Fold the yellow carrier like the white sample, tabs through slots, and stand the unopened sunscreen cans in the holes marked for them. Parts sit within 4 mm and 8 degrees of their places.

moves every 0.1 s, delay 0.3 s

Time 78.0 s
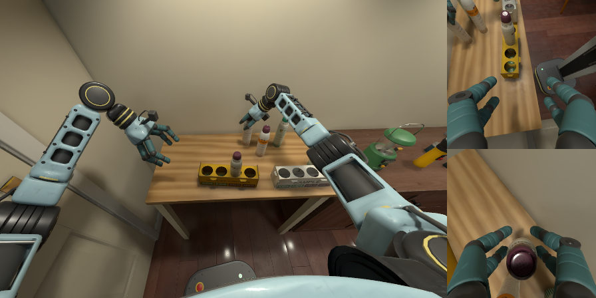C548 R529617402458586529557500582027t519478631i519521630m481530631r481470631e570573310 L454592333557582494490500400076t519546631i519454632m481454631r481546631e400579270 E488548

Rt500487504i500516505m500492500r500506500
Rm500491500r500508500
Rm500489499r500509499
Rm500489499r500511499
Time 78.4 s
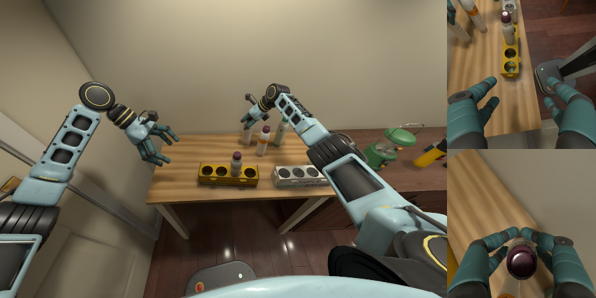C548 R529617402458586529557500582009t519485629i519511627m481530631r481471631e571573311 L454592333557582494490500400076t519546631i519454632m481454631r481546631e400579270 E488548

Rm500488498r500512498
Rm500487498r500513498
R499493499500499500500m500486497r500514497
R499480499500497500500m500485497r500515497
R499469494500495501500m500484496r500516496e503486505
R499463485499492501500m500483496r500517496
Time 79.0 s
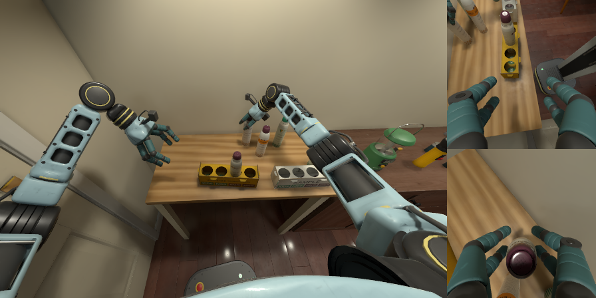C548 R529617402458586529557500582030t519477631i519523631m481529632r481471632e570573311 L454592333557582494490500400076t519546631i519454632m481454631r481546631e400579270 E488548

R499464471498490501500m500482496r500518496
R498467457497487501500m500481495r500519495
R498470446495485501500m500480495r500520495
R497471441494484501500m500479494r500521494
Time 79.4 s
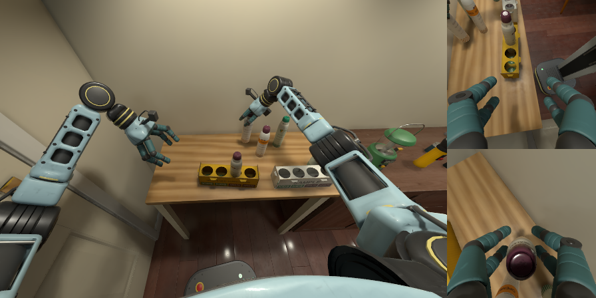C548 R528609400456586527553501585030t519477631i519523631m481529632r481471632e572570311 L454592332557582494490500401076t519546631i519454632m481454631r481546631e400579269 E488548

R497473438493484501500r500522494
R497477437492483502500m500478493r500523493
R497484436491483502500m500477493e521503488
R497493436489482503500m500476492r500524492
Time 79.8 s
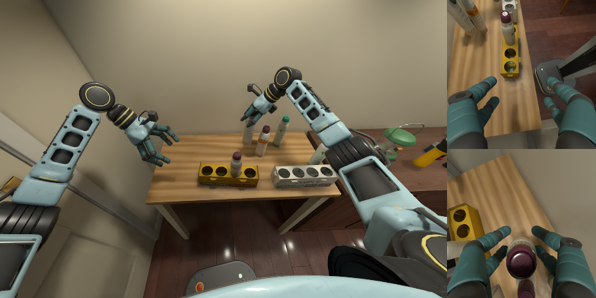C548 R527599384452586516539505592030t519476631i519523631m481529632r481471632e582573307 L454592333557582494490500401076t519546631i519454632m481454631r481546631e400579270 E488548

R498504441488484503500r500525492
R498515449488486503500m500475491r500526491
R499517463490490503500m500474491r500527491
R499511479494494502500m500473490r500527490
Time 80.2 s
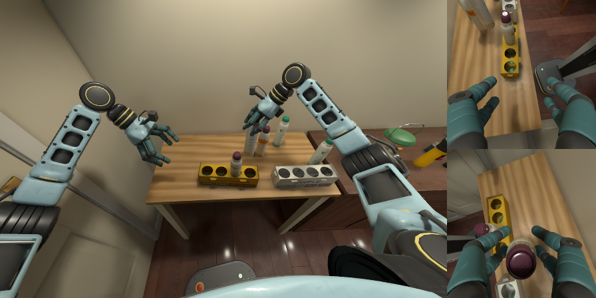C548 R526593362449586498520514597030t519476631i519523631m481528632r481471632e591574302 L454592333557582494490500401076t519546631i519454632m481454631r481546631e400579270 E488548

Rm500472490r500528490
Rm500472489r500529489
R500500498m500471489r500530489
Rm500470488r500530488
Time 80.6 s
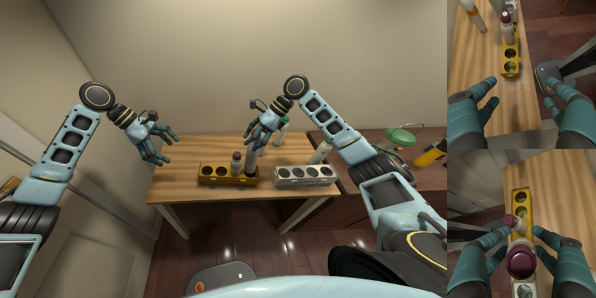C548 R525597348447583482507525597030t519476631i519523631m481528632r481472632e595578298 L454592333557582494490500400076t519546631i519454632m481454631r481546631e400579270 E488548

Rm500469488r500531488
R502504498r500532487
R503509498m500468487
R503509500m500467487r500533487
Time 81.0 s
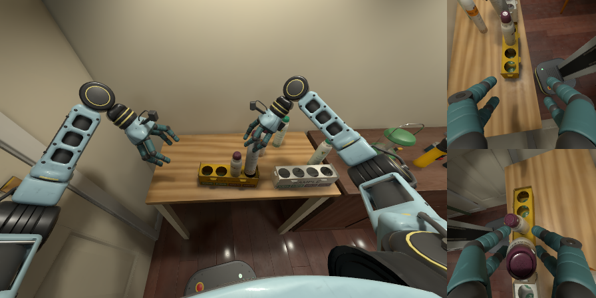C548 R525598348447583481506526596030t519476631i519523631m481528632r481472632e595578298 L454592333557582494490500400076t519546631i519454632m481454631r481546631e400579270 E488548

R502506502m500466486r500533486
R501505501502500500500r500534485
R500506496505500499500m500465485r500535485
R499512486511500499500m500464484r500535484
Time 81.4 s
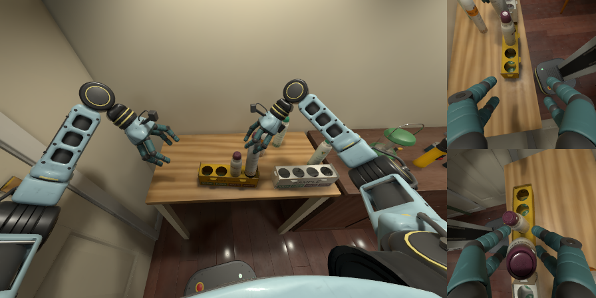C548 R526600347447583481506526596030t519476631i519523631m481528632r481472632e595579297 L454592333557582494490500400076t519546631i519454632m481454631r481546631e400579270 E488548

R497519477517500499500m500463484r500536484
R496527475518500499500
R496532480516499499500m500462483r500537483
R497529488510499499500m500461483
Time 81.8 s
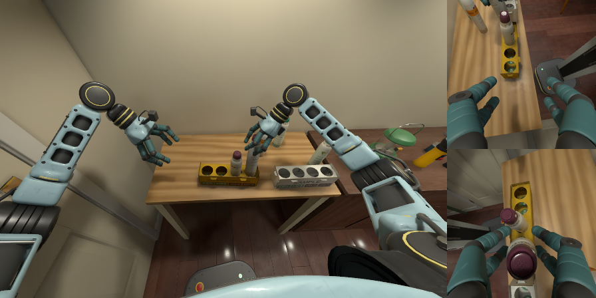C548 R526603347448584486506520598030t519476631i519523631m481528632r481472632e597580294 L454592333557582494490500401076t519546631i519454632m481454631r481546631e400579270 E488548

R499522495m500461482r500538482
R500512498m500460482
Rr500539482
Rm500459481
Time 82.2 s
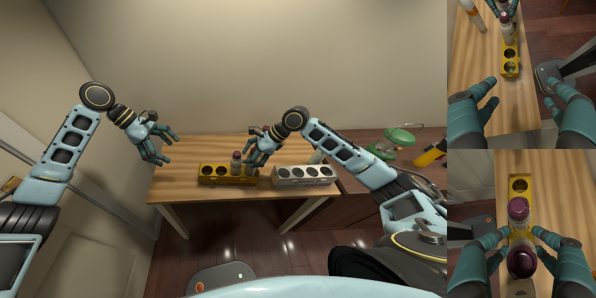C548 R525614341449586502505501600030t519476631i519523631m481528632r481472632e605582286 L453592333557582494490500400076t519546631i519454632m481454631r481546631e400579270 E488548

Rr500540482
Rm500458481
Rr500541481
Rt500487500i500513500m500469487r500530487
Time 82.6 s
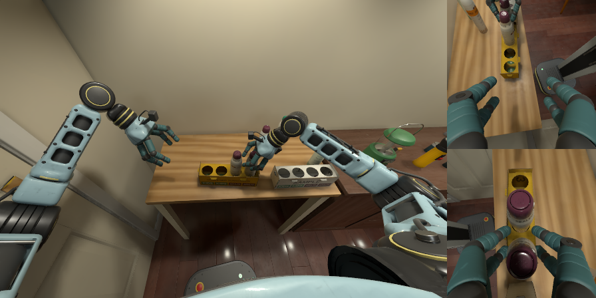C548 R525617341449586503505500600030t519476631i519523631m481528632r481472632e606582285 L454592333557582494490500400076t519546631i519454632m481454631r481546631e400579270 E488548

Rt500477500i500523501m500479493r500520493
Ri500521500m500482494r500516494
Rm500485495r500514495
Rm500489496r500511496
Rm500492498r500508498
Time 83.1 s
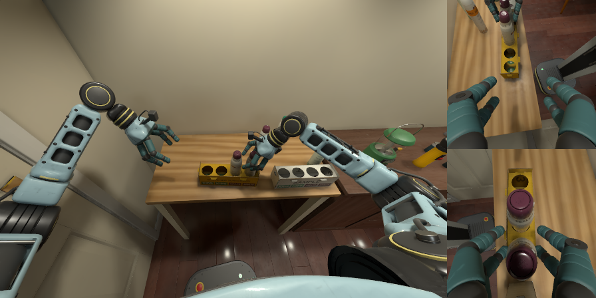C548 R525617341449586503505500600058t519462632i519536632m481529631r481472631e606582285 L454592333557582494490500400076t519546631i519454632m481454631r481546631e400579270 E488548

Rm500495498r500505499
Ri500501500m500498499r500502499
Rm500501500r500499500
Rm500504500r500496500
Rm500507501r500493501
Rm500509501r500490501
Rm500512501r500488501
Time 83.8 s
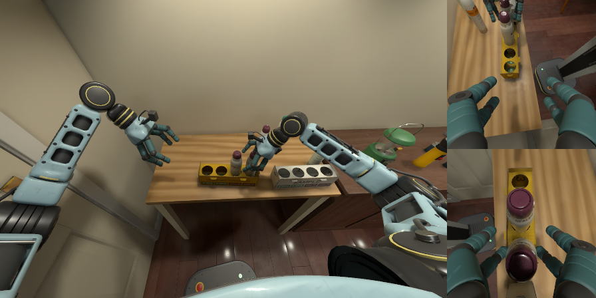C548 R525617340449586503505500600076t519454631i519546631m481530630r481470630e606582284 L454592333557582494490500400076t519546631i519454632m481454631r481546631e400579270 E488548

Rm500510500r500490500
Rm500508500r500493500
hold
R500493499
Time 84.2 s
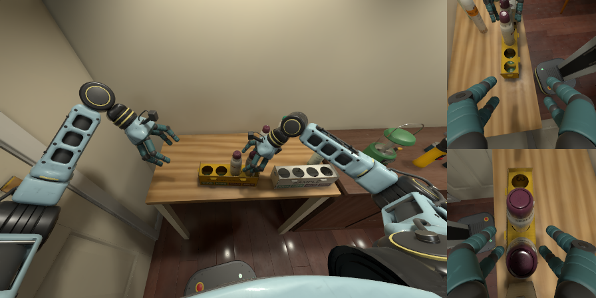C548 R525617340449586503505500600076t519454631i519546631m481538631r481461631e606582284 L454592333557582494490500400076t519546631i519454632m481454631r481546631e400579270 E488548

R500481499
R502466499r500499500
R507453498
R517452505500503500500t500504500i500495500m500495500r500505500
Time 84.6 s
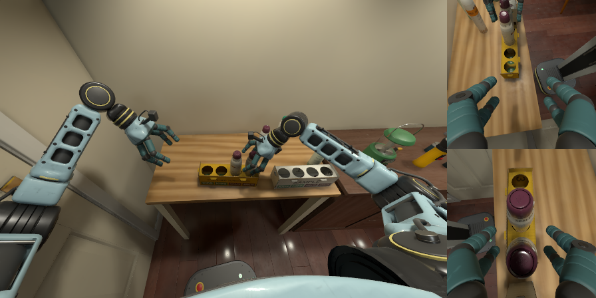C548 R525617340449586503505500600076t519454631i519546631m481546631r481455631e606582284 L453592333557582494490500400076t519546631i519454632m481454631r481546631e400579270 E488548

R530460517500508500500r500505500
R543472527500512501500t500504500i500495500
R551481531500515501500t500504500i500495500m500495500r500505500
R556487531500516500500t500504500
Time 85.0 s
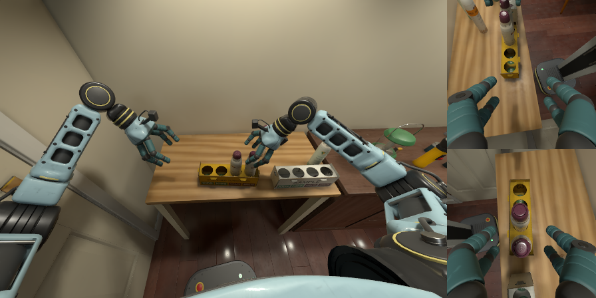C548 R527603341449586503506500600075t519454631i519545631m481546631r481455631e607578286 L454592333557582494490500400076t519546631i519454632m481454631r481546631e400579270 E488548

R558490530500516499500t500502500i500496500m500496500r500504500
R558491529500516499500t500510499i500484498m500484498r500516498e510485492
R558491529501517499500t500503500i500494500m500494500r500506500
R554494532501518499500t500501500i500502500m500502500r500498500
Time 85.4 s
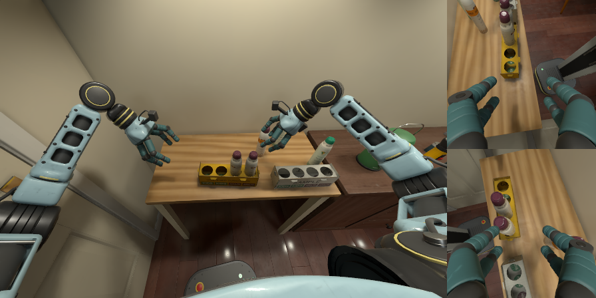C548 R544595351449585511522500597064t519459631i519540631m481540631r481460631e611572284 L453592333557582494490500400076t519546631i519454632m481454631r481546631e400579270 E488548

R547500537501519500500
R537507544500520500500m500506500
R528514551500521499500t500499500
R521518556500522499500
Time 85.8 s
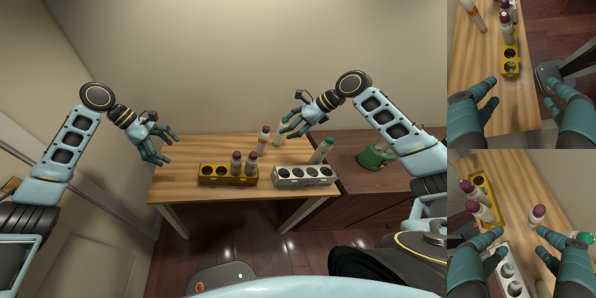C548 R564592363453586521541500591051t519464631i519532631m481532631r481468631e614568282 L453592333557582494490500400076t519546631i519454632m481454631r481546631e400579270 E488548

R518520559501523498500
R513517548501519498500
R507510528501512498500
hold
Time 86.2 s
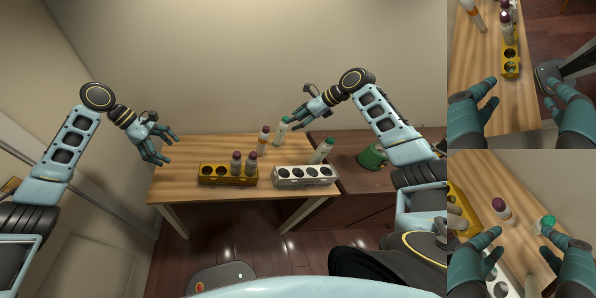C548 R576596380458585531562502579059t519463631i519538631m481538631r481462631e607570289 L453592333557582494490500400076t519546631i519454632m481454631r481546631e400579270 E488548

hold
hold
hold
R491515504
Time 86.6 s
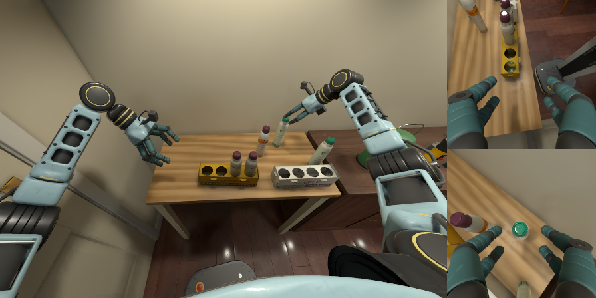C548 R580600392465586537574501567059t519462631i519538631m481538631r481462631e600570296 L454592333557582494490500400076t519546631i519454632m481454631r481546631e400579269 E488548

R483531509
R480540513
R481539514i500499500m500499500r500501500
R486530511t500506499i500491499m500491499r500509499
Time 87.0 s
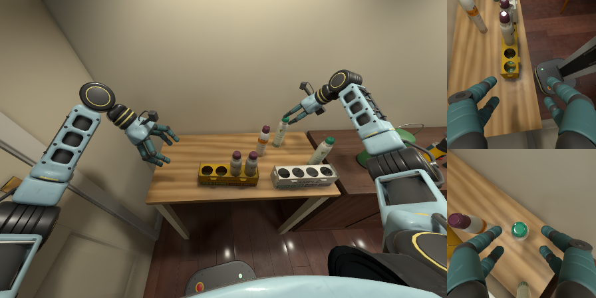C548 R579602393466586538574500567059t519462631i519538631m481538631r481462631e600571297 L453592333557582494490500400076t519546631i519454632m481454631r481546631e400579270 E488548

R491519507t500502500i500497500m500497500r500503500
R495509503t500508499i500488499m500488499r500512499
Rt500499500i500502500m500502500r500498500
hold
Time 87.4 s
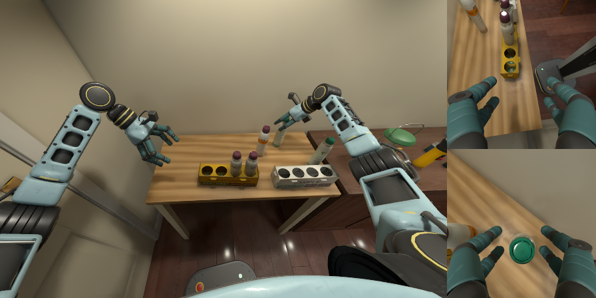C548 R573615398465586538574500567057t519463631i519537631m481537631r481464631e593575300 L454592333557582494490500400076t519546631i519454632m481454631r481546631e400579270 E488548

Rt500505501i500496501m500501501r500499501
Rt500507500i500496500m500500501r500500501
Rt500510500i500495500m500500501r500500501
Rt500505500i500495500m500501500r500499500
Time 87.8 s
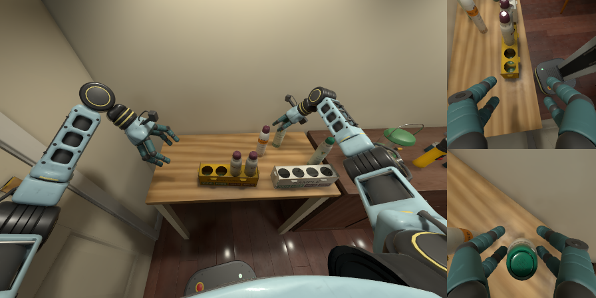C548 R572618399466586538574500567049t519466631i519532630m481533631r481468631e591575301 L453592333557582494490500400076t519546631i519454632m481454631r481546631e400579270 E488548

Rt500504500
Ri500496500
Rt500505498i500493498m500490498r500510498
Rt500501500i500498500m500495500r500505500
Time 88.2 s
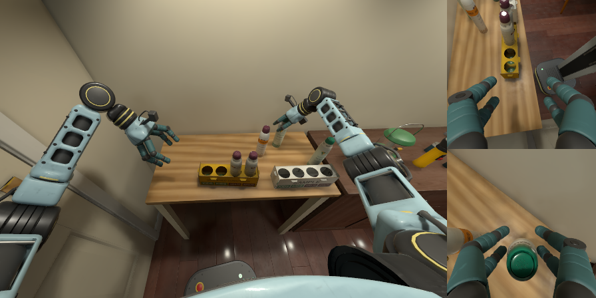C548 R572618399466586538574500567037t519475631i519528631m481533631r481467632e591575301 L454592333557582494490500400076t519546631i519454632m481454631r481546631e400579270 E488548

Rt500499500m500495500r500505500
Rt500502500i500496499m500494499r500506499
Rt500511497i500483495m500481495r500519495
Rt500519493i500473489m500470490r500530490
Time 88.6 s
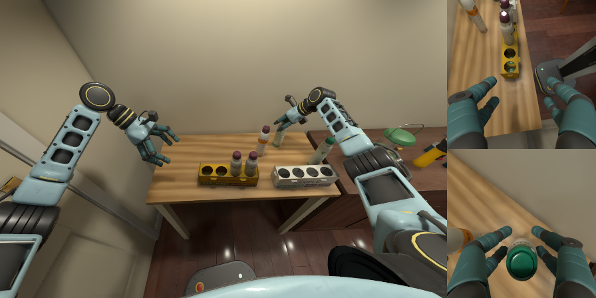C548 R572618399466586538574500567027t519479630i519522630m481530631r481470631e591575301 L454592333557582494490500400076t519546631i519454632m481454631r481546631e400579270 E488548

Rt500514494i500478491m500472491r500528490
Rt500489503i500513504m500493500r500505500
Rt500485505r500506500
Rm500491500r500507500
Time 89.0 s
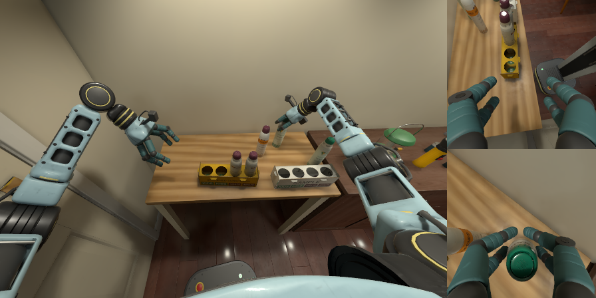C548 R572618399466586538574500567000t519490627i519506625m481529631r481472631e591575301 L454592333557582494490500400076t519546631i519454632m481454631r481546631e400579270 E488548

Rm500489500r500509500
Rm500488499r500510499
Rm500487498r500511498
Rm500487498r500512498
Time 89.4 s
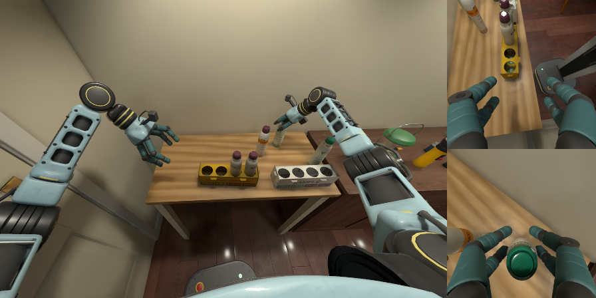C548 R572617399466586538574500567027t519478631i519521630m481530632r481471632e591575301 L454592333557582494490500400076t519546631i519454632m481454631r481546631e400579270 E488548

Rm500486497r500513497
R499493498m500485497r500514497
R500480498500498500500m500484496r500516496
R495468499500496500500m500483496
R486463499500494500500r500518495
R472464499500492500500m500482495
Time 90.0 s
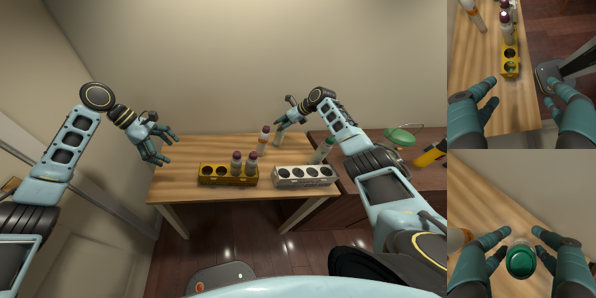C548 R572617399466586538574500567030t519477631i519523631m481529632r481471632e592575301 L454592333557582494490500400076t519546631i519454632m481454631r481546631e400579270 E488548

R457468500499491501500m500481494r500519495
R446471501499489501500m500480494r500520494
R440473502499488500500m500479493r500521494
R438473501499488500500m500478493r500522493
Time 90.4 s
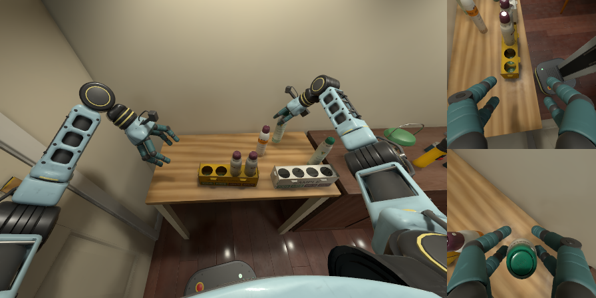C548 R568606399463586536570500571030t519477631i519523631m481529632r481471632e590571303 L453592333557582494490500400076t519546631i519454632m481454631r481546631e400579270 E488548

R438474498498488500500r500523493
R439478490497488501500m500477492e469482513
R442485480497487501500m500476492r500524492
R446492470496487502500m500475491r500525491
